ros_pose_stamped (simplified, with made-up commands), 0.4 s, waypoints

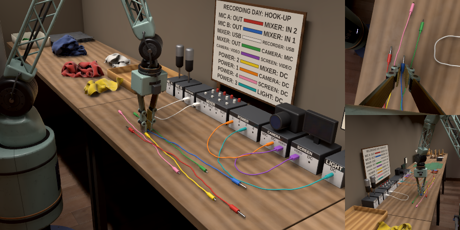R 507 -47 25, -4 10 -99, 96 28 -1, 13. Base. Camera 106 -1404 686, 33 86 -40, 94 -35 1
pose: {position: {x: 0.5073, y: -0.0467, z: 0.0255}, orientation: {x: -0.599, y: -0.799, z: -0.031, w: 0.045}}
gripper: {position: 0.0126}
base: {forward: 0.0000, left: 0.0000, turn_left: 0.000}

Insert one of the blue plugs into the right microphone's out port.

pose: {position: {x: 0.5143, y: -0.0280, z: 0.0755}, orientation: {x: -0.675, y: -0.735, z: -0.036, w: 0.040}}
gripper: {position: 0.0030}
base: {forward: 0.0001, left: 0.0000, turn_left: 0.001}
